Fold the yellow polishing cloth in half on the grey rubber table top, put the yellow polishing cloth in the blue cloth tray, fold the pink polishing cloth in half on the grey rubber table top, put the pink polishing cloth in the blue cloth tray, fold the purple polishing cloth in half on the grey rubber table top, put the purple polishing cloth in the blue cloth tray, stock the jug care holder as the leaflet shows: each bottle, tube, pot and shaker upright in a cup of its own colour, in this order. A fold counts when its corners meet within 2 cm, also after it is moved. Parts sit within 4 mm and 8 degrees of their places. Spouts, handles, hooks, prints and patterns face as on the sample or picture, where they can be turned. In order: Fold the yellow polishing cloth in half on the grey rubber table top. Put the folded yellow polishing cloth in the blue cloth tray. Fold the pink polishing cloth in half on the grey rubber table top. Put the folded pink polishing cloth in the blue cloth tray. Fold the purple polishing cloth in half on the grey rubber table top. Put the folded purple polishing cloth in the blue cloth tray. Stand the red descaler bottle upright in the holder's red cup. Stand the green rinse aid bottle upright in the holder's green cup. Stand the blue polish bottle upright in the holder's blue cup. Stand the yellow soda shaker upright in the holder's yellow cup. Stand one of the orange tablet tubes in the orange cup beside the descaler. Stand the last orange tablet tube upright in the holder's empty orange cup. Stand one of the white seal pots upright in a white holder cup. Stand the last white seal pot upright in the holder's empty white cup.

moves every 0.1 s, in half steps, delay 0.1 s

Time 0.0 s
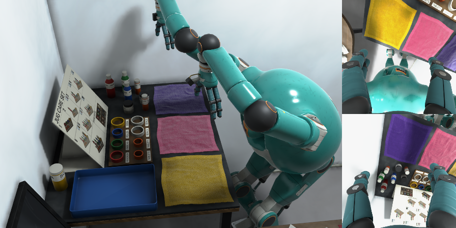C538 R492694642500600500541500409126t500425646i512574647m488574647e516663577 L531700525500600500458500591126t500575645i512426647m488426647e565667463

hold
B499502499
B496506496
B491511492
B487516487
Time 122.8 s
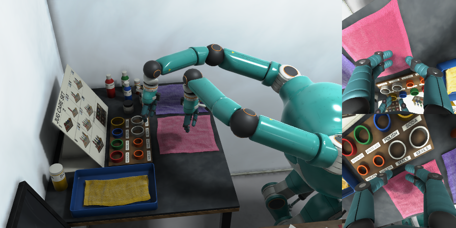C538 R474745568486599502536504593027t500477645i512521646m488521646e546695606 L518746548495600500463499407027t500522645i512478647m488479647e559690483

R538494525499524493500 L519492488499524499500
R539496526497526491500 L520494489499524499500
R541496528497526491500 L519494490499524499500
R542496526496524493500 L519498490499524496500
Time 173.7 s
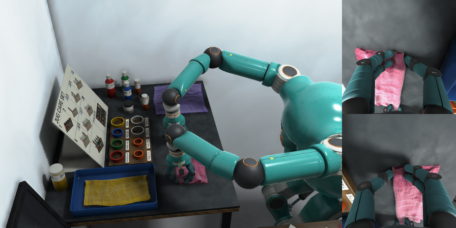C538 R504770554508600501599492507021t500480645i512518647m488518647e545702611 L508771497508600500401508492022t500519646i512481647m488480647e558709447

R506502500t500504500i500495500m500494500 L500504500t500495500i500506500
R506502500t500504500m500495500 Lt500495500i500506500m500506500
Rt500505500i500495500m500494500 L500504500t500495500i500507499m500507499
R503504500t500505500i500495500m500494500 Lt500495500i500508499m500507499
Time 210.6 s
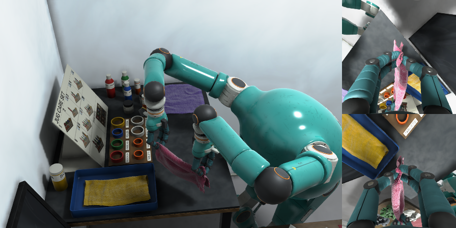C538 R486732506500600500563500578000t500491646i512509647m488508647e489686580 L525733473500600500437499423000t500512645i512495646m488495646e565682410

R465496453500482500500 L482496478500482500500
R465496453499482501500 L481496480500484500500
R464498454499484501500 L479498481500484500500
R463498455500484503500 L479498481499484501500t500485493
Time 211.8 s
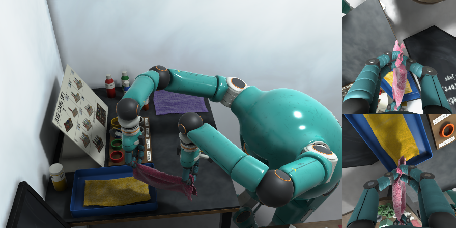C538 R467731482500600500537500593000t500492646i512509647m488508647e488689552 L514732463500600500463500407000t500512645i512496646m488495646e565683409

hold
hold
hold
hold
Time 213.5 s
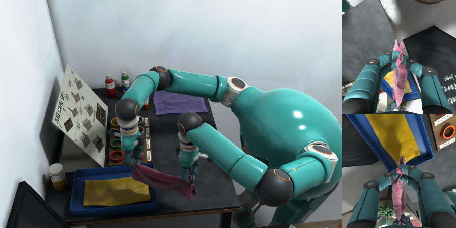C538 R466731482500600500536500593000t500492646i512509647m488508647e488689552 L513732463500600500464500407000t500512645i512496646m488495646e565683410

R476500498500488503500 L477500511501488501500
R469502497499486504500 L470500518500486503500
R463502497498484507500 L466500522500482503500
R460500499498482507500 L461500523500480503500
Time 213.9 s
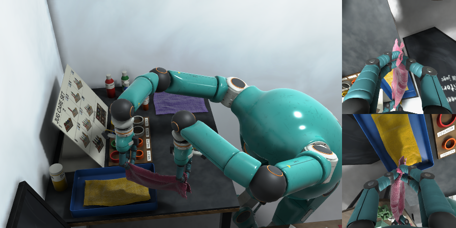C538 R460731481497600499527502596000t500492646i512509647m488508647e488690550 L507732466499600500473500404000t500512645i512496646m488495646e562683413

R459500501500480506500 L461502523501480504500
R459502501500480506500 L461502526501482504500
R462502501498480507500 L463502528501482501500
R460502502498482507500 L463502528501480501500
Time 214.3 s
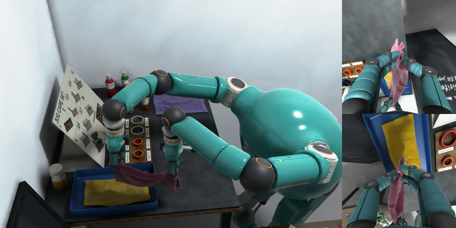C538 R450731481493600498510503599000t500492646i512509647m488508647e488691547 L498732472497600500490500401000t500511645i512496646m488495646e555683422

R459502504500482506500 L461502529501480504500
R459504504500480506500 L461502529501482504500
R459504504498482507500 L463502530501482504500
R460502505498484507500 L461502532501482504500
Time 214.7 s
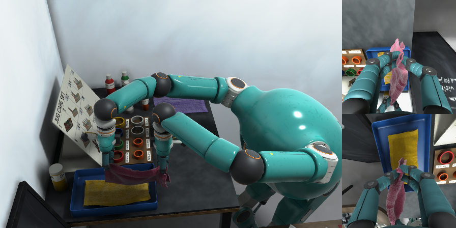C538 R442732482490599496497503600000t500492646i512509647m488508647e489692545 L490733478495600501502501400000t500511645i512496646m488495646e551683428

R459502506498486507500 L463502533500484503500
R459504509497490508500 L463504533500492503500
R460506513497496508500 L461506535500498506500
R460508519497500508500 L461510538500500506500
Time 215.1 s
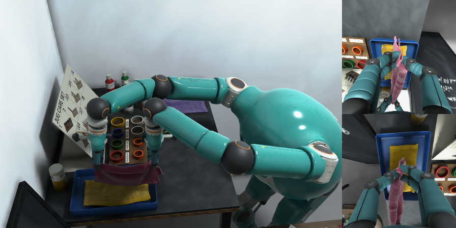C538 R433733484485599493488505599000t500492646i512509647m488508646e489693543 L482733485492600500511501401000t500511645i512496646m488495646e546684439

R459510523497500508500 L461510540500500506500
R459512526497500508500 L461512540501500504500
R460512528496500510500 L464512540501500504500
R466512525497500508500 L470512535500500506500
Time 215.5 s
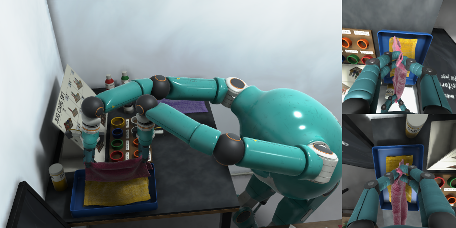C538 R424735489479597491488506599000t500492646i512509647m488508646e487695545 L473736494489599501511502401000t500511645i512496646m488495646e542687450

R471510522498500507500 L474510531
R479508515 L481506521500500503500
R486504511500500503500 L488504514
R494502506 L493502507
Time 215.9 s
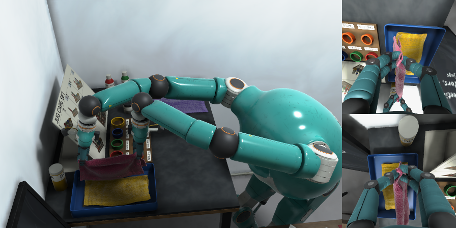C538 R418737493475596490488507599000t500492646i512509647m488508646e486697549 L468738500487599501511502401000t500511645i512496646m488495646e540690461

R499500501499500501500
hold
hold
R500500500
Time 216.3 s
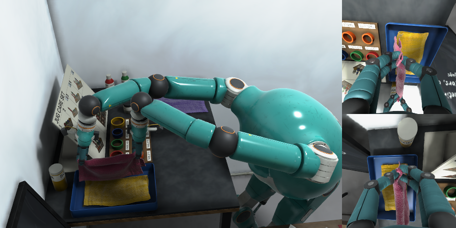C538 R418737493474596490488507599000t500492646i512509647m488508646e486697550 L468738500487599501511502401000t500511645i512496646m488495646e539691462

hold
hold
hold
hold
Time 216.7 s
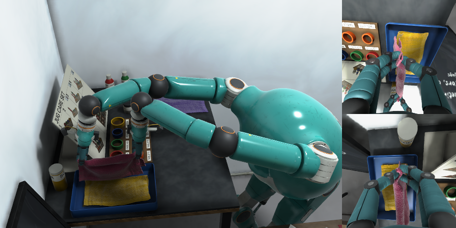C538 R418737493474596490488507599000t500492646i512509647m488508646e486697550 L468738500487599501511502401000t500511645i512496646m488495646e539691462

hold
hold
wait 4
R499502504 L500502503
R498504510 L500504506
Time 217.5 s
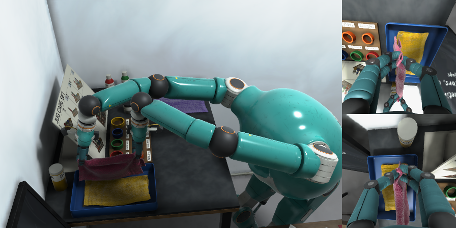C538 R418737493474596490488507599000t500492646i512509647m488508646e486697550 L468738500487599501511502401000t500511645i512496646m488495646e539691462

R497506514 L503506509
R495508515501500499500 L503510509
R496514510 L503514506501500501500
R496518504 L503518503
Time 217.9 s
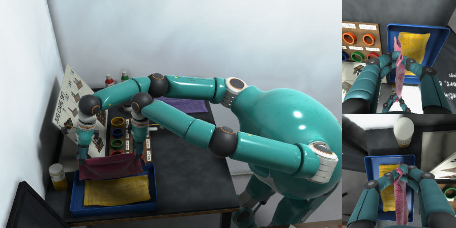C538 R417738496474596490488507599000t500492646i512509647m488508646e485698552 L468739502487599501511502401000t500511645i512496646m488495646e539691463

R499524496 L501522496
R500526489 L503524492
R502524484 L503524486
R502522482499500501500 L502522482499500499500
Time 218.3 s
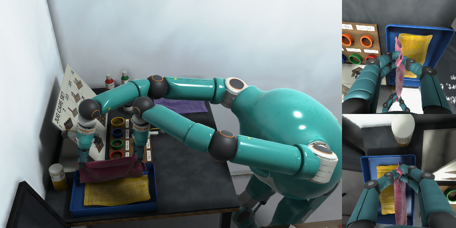C538 R417743495475596490488507599000t500492646i512509647m488508646e485700552 L468744501486599501511503401000t500511645i512496646m488495646e539693459

R502520479499500504500 L502520479500502497500
R503518477 L503516477500500497500
R503518475500500503500 L503516475499500496500
R502518476499500504500 L502518476
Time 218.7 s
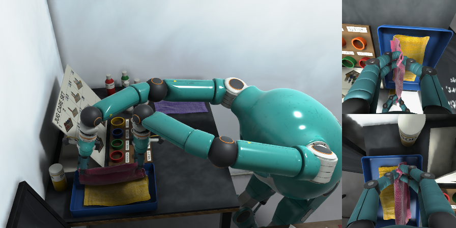C538 R417748490473596490488507599000t500492646i512509647m488508646e485703549 L469749496488599501511502401000t500511645i512496646m488495646e538695454

R502518479 L502518476500500497500
R503518477499500501500 L503518477500500497500
R502518476499500501500 L502520479500500497500
R502520479499500504500 L502520479500500497500
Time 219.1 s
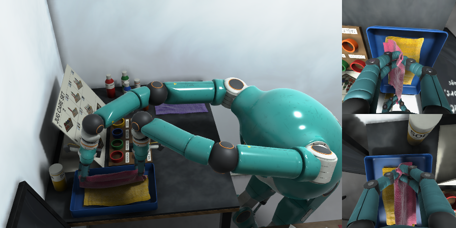C538 R418752486471595489488508599000t500492646i512509647m488508646e485704547 L469752491490599501511502401000t500511645i512496646m488495646e538696451

R502520479 L502520479500500497500
R502518479 L502520479500500497500
R503520480499500501500 L503520480500500497500
R502522482497500503500 L503520480
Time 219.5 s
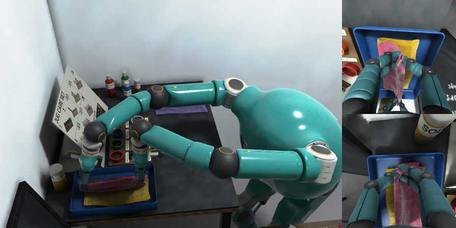C538 R418756481469595488488508599000t500491646i512509647m488508646e485706544 L470757487492600501510502401000t500511645i512496646m488495646e538699447

R502522482497500503500 L502522482500500497500
R502520482497500503500 L502522482499500496500
R503520483497500503500 L500522483
R502520484496498501500 L502520484500498497500
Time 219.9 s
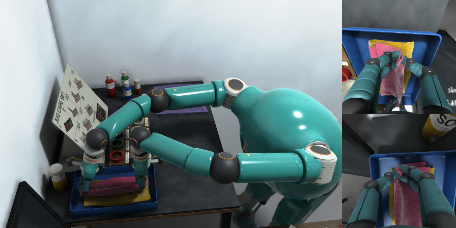C538 R419761476468594486488510599000t500491646i512509647m488508646e485709542 L470762482495600500510501401000t500511645i512496646m488495646e538702444

R500518489 L502518487
R500514492497500503500 L500514489499500499500
R502510493 L502512493
R500506497 L500508497
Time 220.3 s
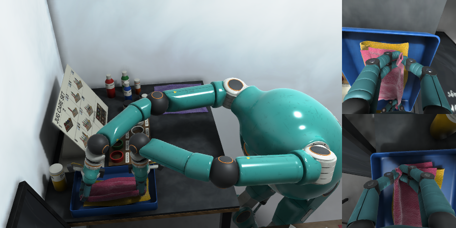C538 R419765474466593484487512598000t500491646i512509647m488508646e485711542 L471766479496600500511500401000t500511645i512496646m488495646e538704443

hold
R499500499 L500500500501500499500
hold
hold
